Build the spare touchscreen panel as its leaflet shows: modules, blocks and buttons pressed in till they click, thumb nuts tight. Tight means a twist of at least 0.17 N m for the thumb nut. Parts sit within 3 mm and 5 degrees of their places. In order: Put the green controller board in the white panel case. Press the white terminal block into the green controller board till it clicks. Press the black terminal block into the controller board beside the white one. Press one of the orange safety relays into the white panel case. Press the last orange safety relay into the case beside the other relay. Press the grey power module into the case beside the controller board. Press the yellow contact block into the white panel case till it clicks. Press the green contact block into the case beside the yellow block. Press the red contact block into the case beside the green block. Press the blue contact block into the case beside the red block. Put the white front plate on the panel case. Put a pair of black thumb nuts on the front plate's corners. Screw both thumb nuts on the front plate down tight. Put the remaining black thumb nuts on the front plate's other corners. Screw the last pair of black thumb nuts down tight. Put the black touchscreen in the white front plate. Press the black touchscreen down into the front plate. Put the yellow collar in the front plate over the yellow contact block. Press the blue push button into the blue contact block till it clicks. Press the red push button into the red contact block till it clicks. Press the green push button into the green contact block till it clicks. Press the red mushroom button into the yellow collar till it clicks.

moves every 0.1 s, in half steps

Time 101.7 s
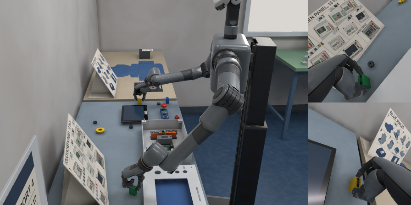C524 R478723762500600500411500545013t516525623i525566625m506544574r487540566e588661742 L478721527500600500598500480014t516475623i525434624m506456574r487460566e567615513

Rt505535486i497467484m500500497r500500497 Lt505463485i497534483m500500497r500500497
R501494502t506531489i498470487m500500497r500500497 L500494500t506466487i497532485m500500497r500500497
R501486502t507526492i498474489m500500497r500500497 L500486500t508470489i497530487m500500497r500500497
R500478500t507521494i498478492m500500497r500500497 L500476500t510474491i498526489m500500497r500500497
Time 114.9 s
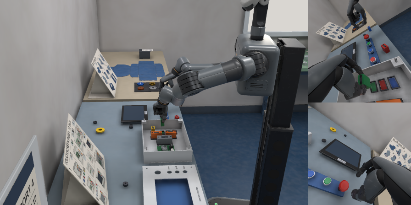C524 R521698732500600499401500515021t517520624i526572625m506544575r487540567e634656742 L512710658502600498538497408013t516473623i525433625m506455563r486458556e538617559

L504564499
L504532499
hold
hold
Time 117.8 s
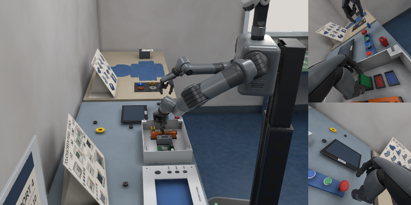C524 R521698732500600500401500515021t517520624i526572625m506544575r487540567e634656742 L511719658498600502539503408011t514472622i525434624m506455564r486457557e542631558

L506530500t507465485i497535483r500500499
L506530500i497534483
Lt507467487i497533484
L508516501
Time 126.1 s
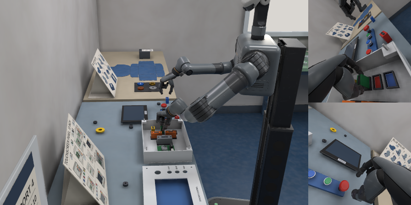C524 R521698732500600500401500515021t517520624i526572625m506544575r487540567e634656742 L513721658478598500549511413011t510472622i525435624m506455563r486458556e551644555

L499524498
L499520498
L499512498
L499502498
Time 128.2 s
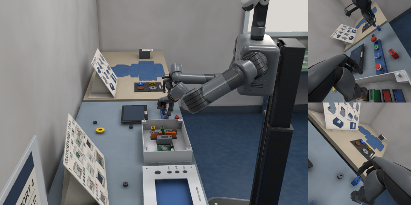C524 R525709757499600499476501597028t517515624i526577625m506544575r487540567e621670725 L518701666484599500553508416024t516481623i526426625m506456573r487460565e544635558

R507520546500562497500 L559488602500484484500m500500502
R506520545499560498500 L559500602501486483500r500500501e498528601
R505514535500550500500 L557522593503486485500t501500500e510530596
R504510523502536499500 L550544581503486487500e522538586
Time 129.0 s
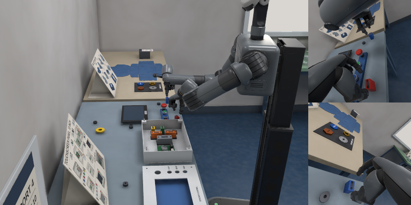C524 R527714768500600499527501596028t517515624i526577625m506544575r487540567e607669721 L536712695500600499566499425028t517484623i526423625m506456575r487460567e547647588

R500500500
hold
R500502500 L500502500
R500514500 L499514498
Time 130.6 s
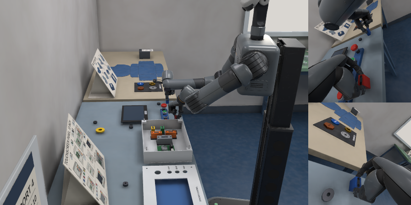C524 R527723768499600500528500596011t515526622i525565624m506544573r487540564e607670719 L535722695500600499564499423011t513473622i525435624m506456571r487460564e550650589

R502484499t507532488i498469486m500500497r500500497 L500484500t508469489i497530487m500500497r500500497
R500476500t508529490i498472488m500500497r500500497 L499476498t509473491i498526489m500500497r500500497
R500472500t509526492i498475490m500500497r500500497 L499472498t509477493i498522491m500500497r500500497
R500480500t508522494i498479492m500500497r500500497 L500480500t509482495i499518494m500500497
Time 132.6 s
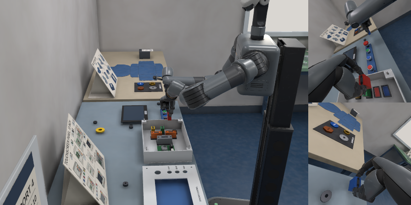C524 R527718768499600500528500596013t516526623i525566624m506545563r486542556e607670720 L521702660500600500541499409013t516474623i525434625m506455564r486457556e544629553

L495586488t504486497i499513496
L499562498t503488497i499512496
L502532499t503489498i499511497
Lt502490498i499510497
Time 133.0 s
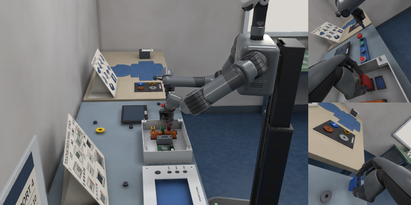C524 R527718768499600500528500596013t516526623i525566624m506545563r486542556e607670720 L521716659501600499538499407014t517475623i525434625m506455564r486457556e546636554

hold
L500500500
Lt502489497
L499502498503502497500
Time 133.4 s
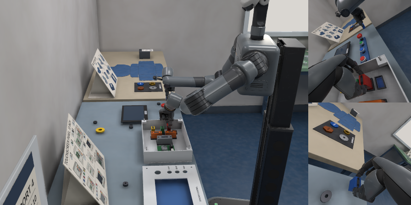C524 R527718768499600500528500596013t516526623i525566624m506545563r486542556e607670720 L521716659501600499538499407014t517475623i525434625m506455564r486457556e546636554

L497504497508504494500
L497504497509504492500t502487497i499513496
L496504498509502492500t502485496i499515495
L497508500506500495500t502484496
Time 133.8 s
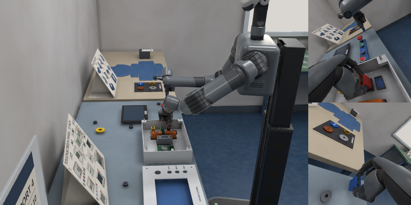C524 R527718768499600500528500596013t516526623i525566624m506545563r486542556e607670720 L520717658507600506536503407014t517475623i525434625m506455564r486457556e546634553

L499510498i499515495
L500506497498500501500i499516495
L500502497497500505500t503484496
L504504502492500509500
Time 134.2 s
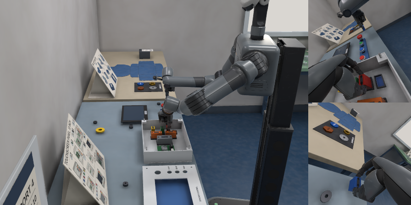C524 R527718768499600500528500596013t516526623i525566624m506545563r486542556e607670720 L520718658504600504536502407014t516474623i525434625m506455564r486457556e546636553

L507506505489500512500
L505504503492500509500
hold
L500500500
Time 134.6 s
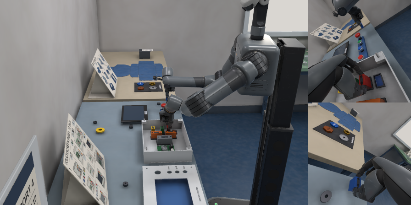C524 R527718768499600500528500596013t516526623i525566624m506545563r486542556e607670720 L520719658499600499536500407014t516474623i525434625m506455564r486457556e547638555

hold
Lt504480495i499519494r500500501
L500504500t505469489i498529487m500500501
L500508500t505465486i497534483
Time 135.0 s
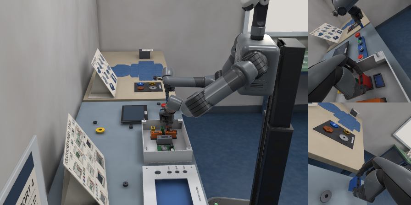C524 R527718768499600500528500596013t516526623i525566624m506545563r486542556e607670720 L520720658499600499536500407012t516473623i525434625m506455564r486457557e547638555

L500512500i497534484m500500499
L500514500t506467487i497533484m500500499
L502518499t507468488i498531486
L499522498t507470489i498530487r500500499
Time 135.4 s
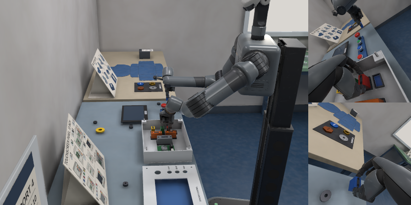C524 R527717768499600500528500596013t516526623i525566624m506545563r486542556e607670720 L521720659499600500536500407012t515473623i525435625m506455563r486457557e547639555

Lt507471490i498528488
L499518498t505473491i498527489
L499510498t504473491i498526489
L499502498t504474492i498525490
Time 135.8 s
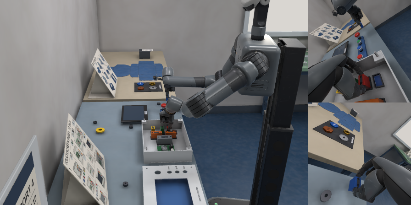C524 R527718768499600500528500596013t516526623i525566624m506545563r486542556e607670720 L521720659499600500536500407012t515474623i525435625m506455563r486457556e547639555

L499496498
L499494498t505475492
L499494498i498524490
Lt504476493
hold
Li498523491
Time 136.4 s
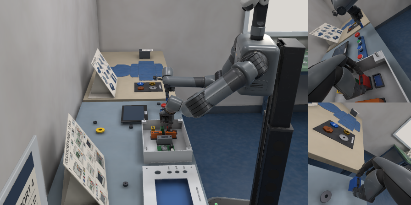C524 R527718768499600500528500596013t516526623i525566624m506545563r486542556e607670720 L521720659499600499536500407013t515474623i525435625m506455563r486458556e547639555

R500496500500498500500 Lt503482495i499518494
R502478499500486500500 Lt501494499i500506499
R502456499500472500500e531496524 L500498500t500501500i500499500
R502430496500456500500 Lt500501500i500499500
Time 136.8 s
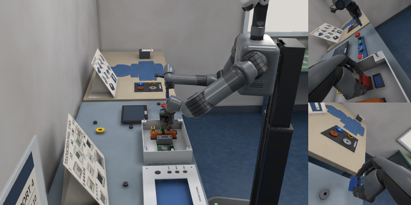C524 R527711768500600500513500599013t516526623i525566624m506545563r486542556e610669722 L521720659499600500536500407016t515476624i525433625m506455563r486458556e547639555

R501412486500444500500 L500498500t500501500i500499500
R503422461500440500500 L500490500t500502500i500498500
R503444432500438500500 L502480499t500505499i500495499m500500502r500501502e492482496
R503470414500438500500 L502468499t501504500m500501506r500501505
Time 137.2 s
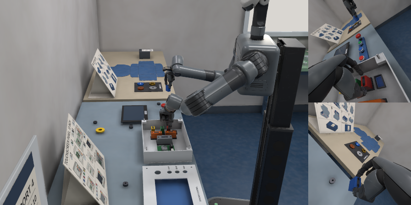C524 R527696757499600500467500594013t516526623i525566624m506545563r486542556e622668728 L520717659499600499536500407021t515479623i526430625m506455564r487458557e546637554

R504490405500438500500e555496509 L498458491t501502500i500497500m500502507r500502508
R505498400500438500500e550494510 L487464453500498500500t501500500m500501507
R505500400499438498500e542492509 L472474414500494500500t501499500m500500505r500501505
R503500398497438500500e535490510 L468478394500478500500m500499504r500500503
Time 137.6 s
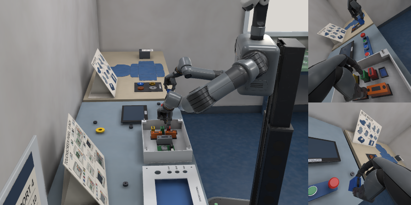C524 R528695735500600500427500568013t516526623i525566624m506545563r486542556e633667730 L516709646498600499540500408022t516480623i526428625m506457573r487460565e547629545

R503500398498438501500 L467478389500460500500
R505502400500438500500 L468480394499452498500
R506502401499438498500 L468480394499452498500
R503502404497438500500 L467480395500452500500
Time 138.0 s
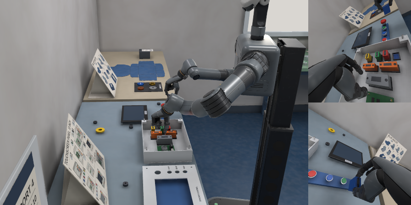C524 R529695713500600500404500527013t516526623i525566624m506545563r486542556e637664732 L510704621499600499570500428022t516480623i526428625m506456574r487460566e559625529

R501502402497438500500 L467480395500452500500e548470449
R502500399499438498500 L468480394500452500500e543466458
R502500399499438498500 L468480394500452500500e543462461
R502500399497438500500 L468480394500452500500
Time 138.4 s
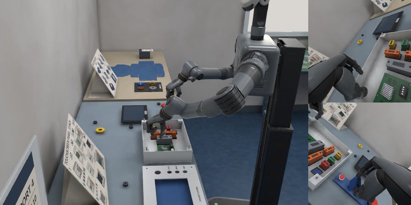C524 R530695690501600500402501479013t516526623i525566624m506545563r486542556e633662737 L503699598500600500591500458022t516480623i526428625m506456574r487460566e570618519

R503502401497438500500 L467478395500454500500
R503502401499438498500t505518495i499483494 L467478395500462500500
R501506402499438498500 L469480398500470500500
R500522406499438498500 L473484415500482500500
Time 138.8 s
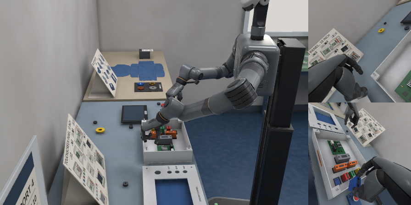C524 R531696668501600500423501436013t517526623i525566624m506545563r486542556e620660738 L496695575500600501599500484022t516480623i526428625m506456574r487460566e577609513

R500544419499438498500 L481488440
R499570449499440498500 L490494469
R498588478499442498500
R498578494497452500500
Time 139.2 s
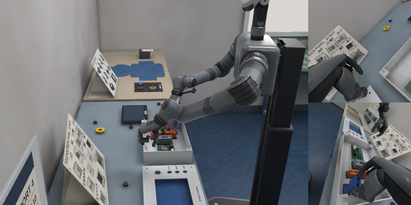C524 R532712658502600501459502409013t518526623i525566624m506545563r486542556e608659737 L494694569500600501599500485022t516480623i526428625m506456574r487460566e580606512

R497556500497466500500
R498530501499482498500
R498508501
R500502500500500500500
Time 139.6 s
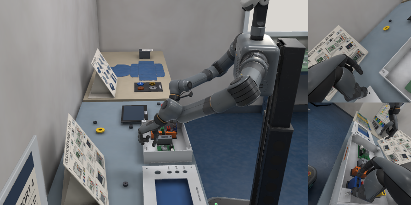C524 R532717658502600500470501405013t518526623i525566624m506545563r486542556e604658736 L494694569500600500599500485022t516480623i526428625m506456574r487460566e580606512

Rt502519495i498482494
R501500502
hold
R499502498502498499500
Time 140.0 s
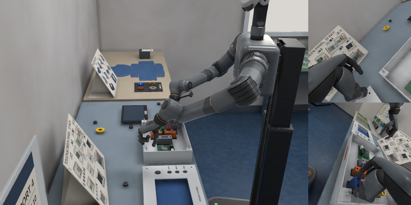C524 R532717659502600501470501405013t516526623i525566624m506545563r486542556e605658737 L494694570500600500599500485022t516480623i526428625m506456574r487460566e580606512

R496504498505494493500
R494506500507492489500t504517495i498483494
R493506498507490489500
R494508500505492493500
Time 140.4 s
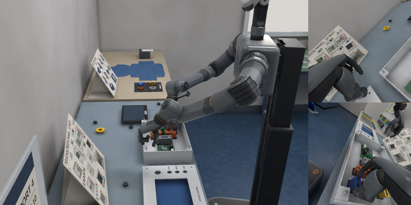C524 R531719658509599505477507403013t517526623i525566624m506545563r486542556e599657734 L494694570500600500599500485022t516480623i526428625m506456574r487460566e580606512

R497510500
R500508500
R500504497498500501500
R502502499495500507500
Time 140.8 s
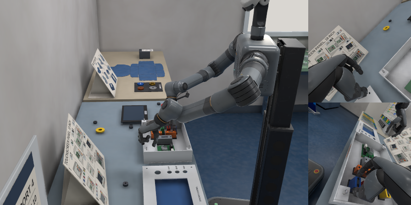C524 R531720658508600505478507403013t517526623i525566624m506545563r486542556e598657733 L494694570500600500599500485022t516480623i526428625m506456574r487460566e580606512

R505504503490500513500
R505504506490500513500
R504502505
R501500502498500501500
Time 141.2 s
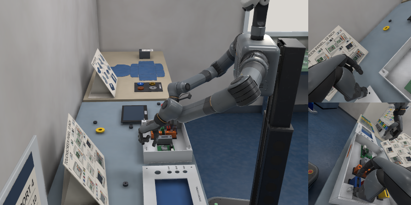C524 R531721659501600500477500403013t517526623i525566624m506545563r486542556e603658736 L494694570500600500599500485022t516480623i526428625m506456574r487460566e580606512

hold
hold
R500504500t505528491i498473489m500500501
R501508502t505537484i497465482
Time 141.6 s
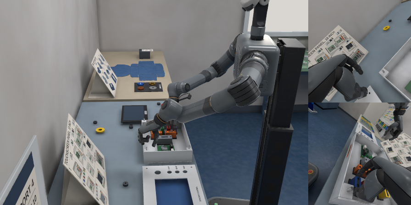C524 R531722659502600500477500403012t517526623i525565624m506545564r486542556e603658735 L494694570500600500599500485022t516480623i526428625m506456574r487460566e580606512

R501512502t506537484
R500516500t506538484i497464482
R498520501t507536485i497465482m500500499
R498522501t507535486i497466483
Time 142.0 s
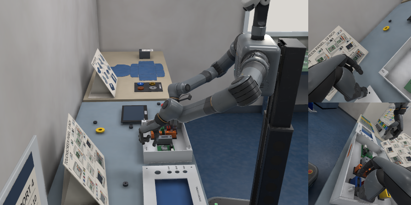C524 R531722659501600499477500403011t516527623i525565624m506545564r486542556e603658735 L494693570500600500599501485022t516480623i526428625m506456574r487460566e580606512

R498522501t505533487i497467485
R498520501t505532488i498469486
R500512503
R500502503t505531489i498470487
R498498501t505530489
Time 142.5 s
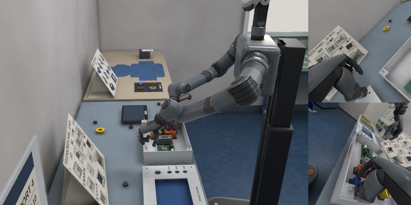C524 R532722659501600500477500403012t515527623i525565624m506545563r486542556e603658735 L494694569500600500599500485022t516480623i526428625m506456574r487460566e580606512

R498496501
R498494501t505529490i498472488
Rt505527491i498473489
Rt504526491
Ri498474489
Rt503519495i499480493
R498498501t501507498i499493498
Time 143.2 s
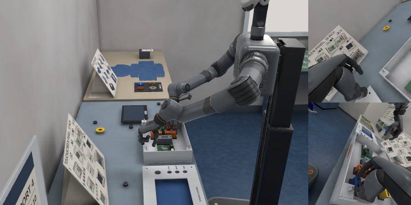C524 R531722659502600499477500403012t515526623i525566625m506545563r486542556e603658735 L494694569500600500599500485022t516480623i526428625m506456574r487460566e580606512

R498500501t500499500i500501500
Rt500499500
R500498500t500499500i500501500 L500500500
R500492500t500498500i500502500
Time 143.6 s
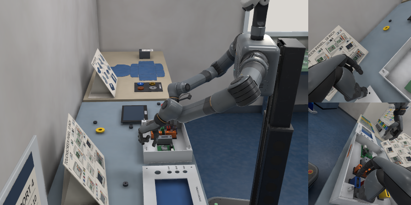C524 R531721659501600500477500403016t515524623i525568625m506545563r486542556e603658735 L494694569500600500599500485022t516480623i526428625m506456574r487460566e580606512

R500480500t500495500i500505500m500500502r500499502
R502466499t501496500i501505500m500499506r500499505
R502456499i500502500m500500506r500499505
R502454499m500500506r500499506
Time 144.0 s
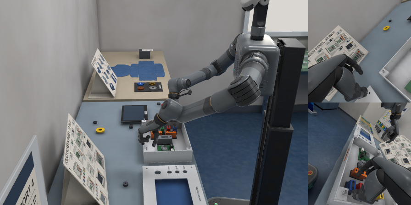C524 R531713659501600500477500403022t516520623i526573625m506544569r487541561e602656737 L494694570500600500599500485022t516480623i526428625m506456574r487460566e580606512

R500458500m500500506r500499505
R500468500r500499504
R502478499m500499503
Rr500500501
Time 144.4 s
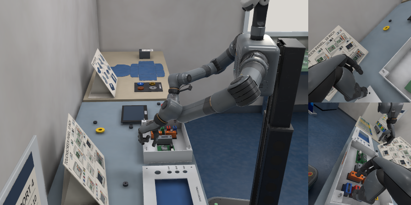C524 R531707659501600500477500403021t516520623i526572625m506544574r487540566e602654739 L494694569500600500599500485022t516480623i526428625m506456574r487460566e580606512

Rm500500501r500500501
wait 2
Lt500501500i500498500m500500501
Lt500508502i501490502m500499512r500501505
Lt500519501i502478501m500490531r500498527
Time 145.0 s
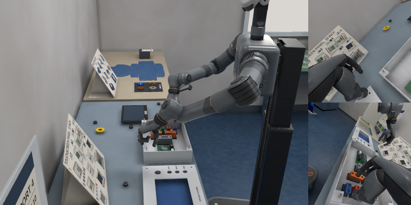C524 R531707659502600500477500403021t516520623i526572625m506544575r487540567e602654739 L494694569500600500599500485030t516485625i526421626m506456582r487461570e580606512

Lt501527499i502475499m500462545r498471550
Lt501525497i502478497m500441536r496443548
Li501486497m500456518r495443526
Lm500474502r497466506
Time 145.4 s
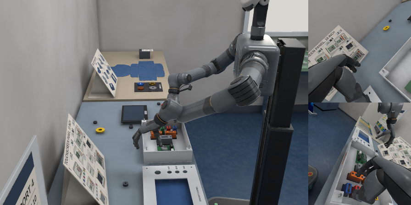C524 R531707659502600500477500403021t516520623i526572625m506544575r487540567e602654739 L494694569500600500599500485096t517512622i529395624m506402625r483406623e580606512

Lm500488499r498484498
Lr499490498
Rt501499501i500502501m500500501
Rt500493502i501510502m500501512r500499505
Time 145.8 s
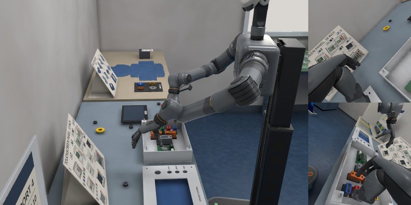C524 R531707659502600500477500403023t517519624i526574626m506544576r487540567e602654739 L494694569500600500599500485096t517513622i529394623m506393624r482394621e580606512

Rt500481501i502518501m500510531r500501524 Lr500499500
Rt500473499i503527498m500538545r499527549
Rt501475497i502524497m500559536r496555548
Rm500552517r495563527
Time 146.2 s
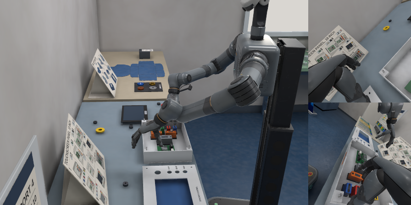C524 R531707659502600500477500403088t517491623i529603624m506589625r485576621e602654739 L494694569500600500599500485096t517513622i529394623m506393624r482393621e580606512

Rm500525501r497536507
Rm500510499r498517498
Rr499508498
hold
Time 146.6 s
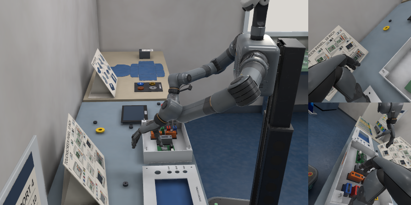C524 R531707659502600500477500403096t517488622i529606623m506607625r482605621e602654739 L494694569500600500599500485096t517513622i529394623m506393624r482393621e580606512

hold
Rr500501500
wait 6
R500496500t500509502i499493502m500497500r500496500
R500494500t500515502i499487502m500491500r501491500
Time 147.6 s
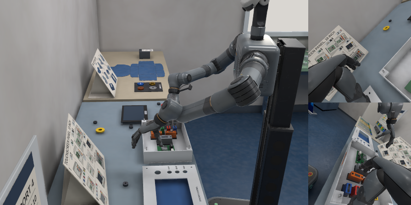C524 R531707659501600500477500403095t517492623i529602625m506605625r482605621e602654739 L494694569500600500599500485096t517513622i529394623m506393624r482393621e580606512

Rt500516501i499485501m500488500r501488500
Rt500511500m500488500r501488500
Rt499503500i500498499m500488500r501489500
Rt499502500i500497500m500495500r500495500
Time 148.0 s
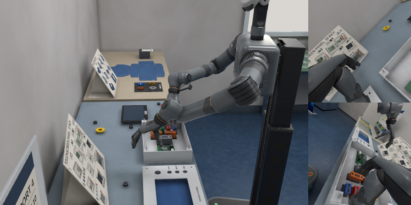C524 R531706659502600500477500403068t517505624i528590625m506590625r484590621e602654739 L494694569500600500599500485096t517513622i529394623m506393624r482393621e580606512

Rm500496500r500496500 B500500501
Rt500507500i500498500m500501500 B501500507
Rt500501500i500499500m500498500 B504500518
Rt500505500i500498500m500498500 B507500532
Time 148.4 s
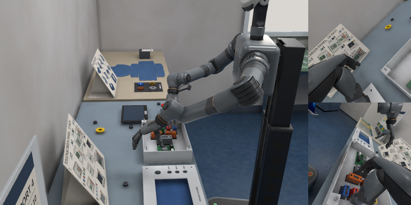C524 R530706655501600500481500402062t517509624i527587625m506588625r484587621e599654738 L495693565500600500599500488096t517513622i529394623m506393624r482393621e581606511

Rt500498500i500499500m500498500 L499502496 B509500545
R497500497 B511501555
L502500496 B513501563
B514501568
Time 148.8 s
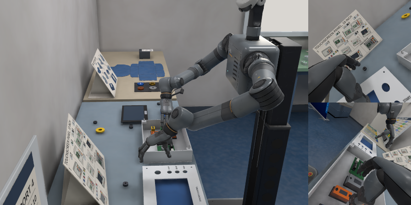C524 R522706636502600500498500400063t517507624i527586625m506587625r484587621e577654731 L504694541500600500600500506096t517513622i529394623m506393624r482393621e597606504

B515501572
B516501574
B516501574
R500500497 B515501572
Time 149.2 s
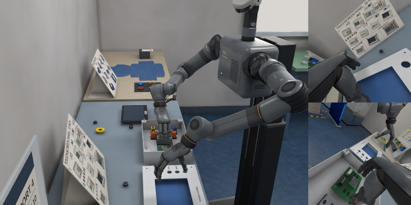C524 R516707611502600500521500402063t517507624i527586625m506587625r484587621e549654716 L520694514500600500596500528096t517513622i529394623m506393624r482393621e619606499

L502500499 B514501567
B513501560
B511501550
R500500503 L500500503 B508500539
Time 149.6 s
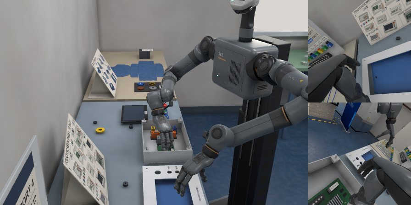C524 R517707590501600501538500407063t517507624i527586625m506587625r484587621e529654698 L538694496500600500590500544096t517513622i529394623m506393624r482393621e639605499

L498500504 B506500527
L498498504 B504500515
R500500506 L497498503
R498500504
